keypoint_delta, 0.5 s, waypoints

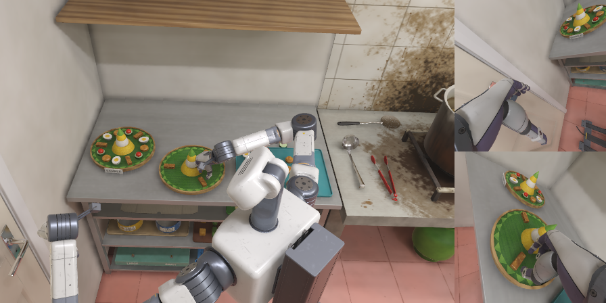R -50 1188 1129, 0 100 1, -69 0 73, 18, tips 15 24 124, 15 71 125, 6 43 74, -10 40 66, -21 40 59. L -452 1023 669, 0 100 0, 72 0 -70, 96, tips 15 12 123, 21 -106 124, 4 -106 125, -13 -107 122, -28 -104 102. Base. Camera 1268, 3 68 73, 100 -4 0

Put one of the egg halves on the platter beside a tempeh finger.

R647515511506500518493501477t500499500i500500500m500500500r500500500l499500499 L500500500500500500500500500 B500500500
